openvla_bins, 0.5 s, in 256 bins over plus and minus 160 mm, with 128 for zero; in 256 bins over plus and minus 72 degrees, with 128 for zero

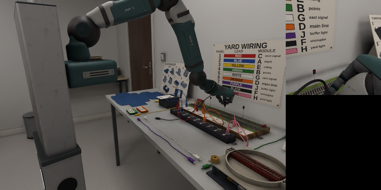R 421 38 916, 32 62 72, 91 1 -42, 1, tips 15 35 124, 16 58 126, 6 45 63. Base. Camera 417, -4 -97 -24

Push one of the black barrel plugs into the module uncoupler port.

114 173 161 133 127 130 0 128 125 129 128 130 129 128 128 128 128 128 128
